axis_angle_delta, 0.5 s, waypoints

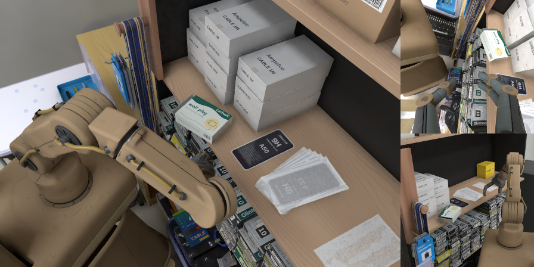R 182 -258 442, 50 49 -72, 86 -37 35, 35, tips 0 -26 122, 10 24 123, -10 24 123. Camera -132 -469 1029, 54 32 -78, 51 -86 0

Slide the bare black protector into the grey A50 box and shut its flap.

position: -1.8 -2.6 -3.8; rotation: 0.59 -0.04 -0.80 30.5; gripper: 3.6; thumb: 0.0 -0.1 0.0; index: 0.0 0.0 0.0; middle: 0.0 0.0 0.0
